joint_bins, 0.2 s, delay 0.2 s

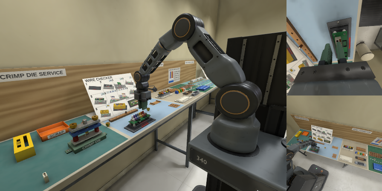R joints 87 32 101 -1 47 87, 84 -469 90, -1 -1 -100, -12 99 -1, 17. Torso joints 467. Base. Camera 572 111 366, -63 -74 -26, -76 65 -3

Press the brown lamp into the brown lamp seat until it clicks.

125 155 78 128 151 130 45 128 128 128 128
